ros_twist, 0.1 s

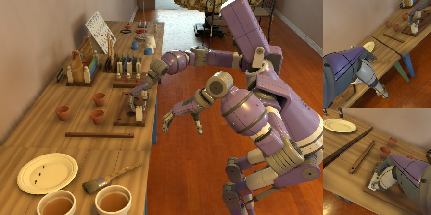R 620 113 886, -13 25 -96, 96 26 -6, 23, tips 14 30 126, 22 68 125, 4 68 125, -12 77 122. L 342 442 1052, 0 0 -100, -100 0 0, 96, tips 15 12 123, 21 -106 124, 4 -106 125, -13 -107 122. Base. Camera 194 1281 1663, 22 -82 -53, -96 -27 1

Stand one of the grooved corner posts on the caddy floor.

right_twist: {linear: {x: 0.000, y: 0.000, z: 0.000}, angular: {x: 0.00, y: 0.00, z: 0.00}}
right_gripper: {position: 0.008}
right_thumb: {thumb_x: 0.000, thumb_y: 0.000, thumb_z: 0.000}
right_index: {index_x: 0.000, index_y: 0.000, index_z: 0.000}
right_middle: {middle_x: 0.000, middle_y: 0.000, middle_z: 0.000}
right_ring: {ring_x: 0.000, ring_y: 0.000, ring_z: 0.000}
left_twist: {linear: {x: 0.000, y: 0.000, z: 0.000}, angular: {x: 0.00, y: 0.00, z: 0.00}}
left_gripper: {position: 0.096}
left_thumb: {thumb_x: 0.000, thumb_y: 0.000, thumb_z: 0.000}
left_index: {index_x: 0.000, index_y: 0.000, index_z: 0.000}
left_middle: {middle_x: 0.000, middle_y: 0.000, middle_z: 0.000}
left_ring: {ring_x: 0.000, ring_y: 0.000, ring_z: 0.000}
cmd_vel: {linear: {x: 0.000, y: 0.000}, angular: {z: 0.00}}
